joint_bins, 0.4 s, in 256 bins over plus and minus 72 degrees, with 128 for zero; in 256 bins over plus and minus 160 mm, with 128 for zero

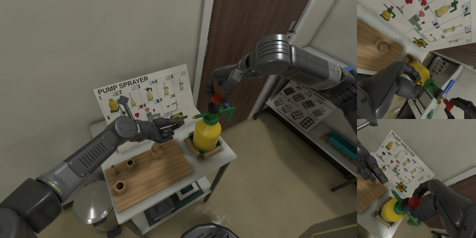R joints 84 46 -65 114 64 -88 52, 481 -158 305, 0 0 -100, 98 19 0, 29, tips 15 24 124, 24 68 125, 6 68 125, -10 42 56, -22 42 51. L joints 87 36 -103 88 137 -34 91, 503 -24 220, -16 -99 0, -35 6 93, 8, tips 15 -35 124, 23 -58 125, 6 -57 125, -10 -42 57, -22 -41 51. Torso joints 345. Base. Camera 165 182 703, 55 -33 -76, -48 -88 3

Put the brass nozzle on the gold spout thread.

129 128 128 128 129 127 128 38 128 128 128 128 128 128 128 128 128 128 128 128 128 128 128 123 112 142 98 135 77 167 0 128 128 128 128 128 128 128 128 128 128 128 128 128 128 128 125 128 128 128
